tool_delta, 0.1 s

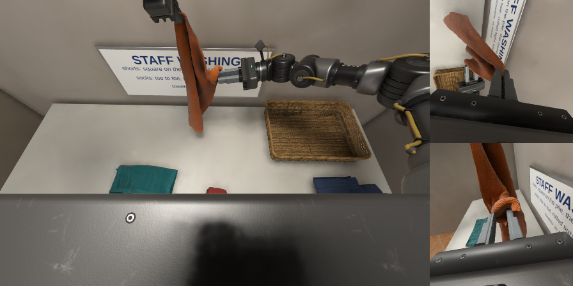R 23 418 477, -98 17 -1, 0 2 100, 22. L -95 223 474, 15 81 56, 0 -57 82, 3. Base. Head 0 63. Camera 818, 0 89 45, 100 0 0

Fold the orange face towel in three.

R501499500500500499506 L499500500500500500497 B500500500 E499500
